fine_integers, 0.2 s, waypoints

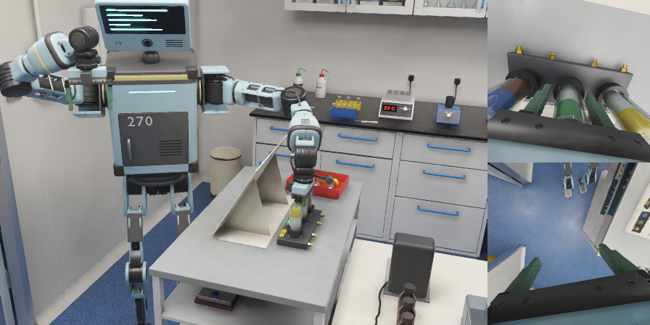R 389 -187 431, 0 0 -100, 0 100 0, 110. L 503 487 67, -1 -1 -100, 85 -52 0, 66. Base. Camera 1985 36 840, -92 15 -36, 16 99 1
38901,-18680,43135,33,-31395,-59,11000,50309,48651,6682,27412,15314,-153,6556,0,0,0

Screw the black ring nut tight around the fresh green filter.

38901,-18683,43146,34,-31393,-59,11000,50309,48645,6682,22936,21532,-106,6556,7,3,-2
